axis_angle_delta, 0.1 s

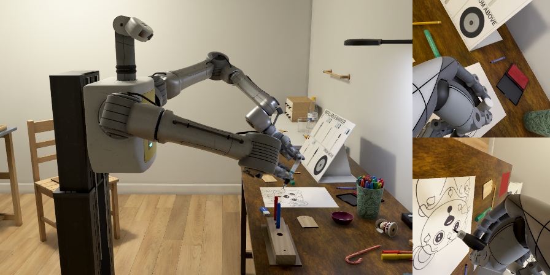R 620 232 96, 79 19 -58, -34 92 -17, 19, tips 16 32 134, 25 67 135, 7 68 136, -11 68 131. L 668 266 165, 57 -64 -51, -36 -75 55, 11, tips 16 -35 134, 26 -62 135, 6 -63 135, -11 -46 60. Base. Camera 367 -1306 622, -4 97 -23, 100 4 -1

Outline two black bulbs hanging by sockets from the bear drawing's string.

right position: 0.0 0.0 0.0; gripper: 1.6; thumb: 0.0 -0.2 0.0; index: 0.0 -0.4 0.0; middle: 0.0 -0.4 0.0; ring: 0.0 -0.5 0.0
left position: 0.0 0.0 0.0; gripper: 0.0; thumb: -0.4 -1.6 -0.5; index: -0.1 0.6 -0.2; middle: 0.0 1.0 -0.5; ring: 0.0 0.1 0.1
base: 0.0 0.0 0.0
